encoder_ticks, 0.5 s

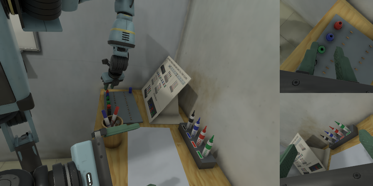R joints 61 -13 -74 59 120 -20 140, 420 332 245, 7 99 -10, 75 -12 -65, 110. L joints 63 116 -134 122 59 -43 19, -133 524 96, -51 0 -86, -2 100 1, 29. Torso joints 489. Base. Camera 563 194 503, -68 55 -49, 58 81 11
2748,1896,1211,2715,3413,1826,3645,110,2764,3364,526,3435,2719,1553,2263,29,489,0,0,2048

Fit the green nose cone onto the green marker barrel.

2746,1895,1213,2712,3414,1823,3641,110,2722,3281,503,3385,2718,1637,2325,29,489,0,0,2048
